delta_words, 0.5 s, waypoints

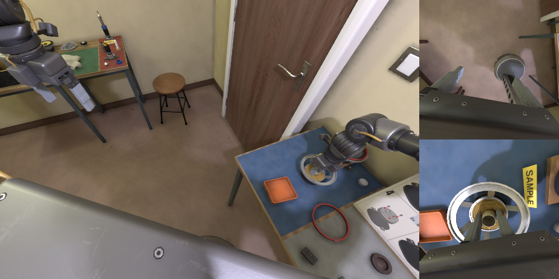R 456 678 326, 0 100 1, 94 0 34, 32. L -360 300 340, 0 100 0, 96 0 -27, 110. Camera 1508, 0 81 59, 100 0 0

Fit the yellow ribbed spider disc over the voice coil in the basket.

R right 2 down 4 near 6 tipaway 0 close 32 L right 1 tipaway 0
